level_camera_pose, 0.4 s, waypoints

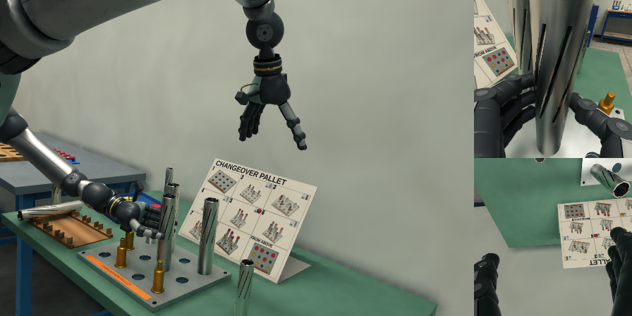R 95 99 876, 23 94 26, -75 0 66, 126, tips 0 -75 145, 23 74 147, 0 74 147, -23 74 147. L -148 401 992, 91 22 -34, -35 2 -94, 34, tips 0 26 144, 23 -25 146, 0 -26 147, -23 -26 146. Base. Camera 524, 2 18 98, 99 -12 0
R524525469523594526425500566126t500500500i500500500m500500500r500500500 L463600498591522466465502406034t500500500i500500500m500500500r500500500 B500500500

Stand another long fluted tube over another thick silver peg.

L463601498591522466465502406034t500501500i500499500m500499500r500499500
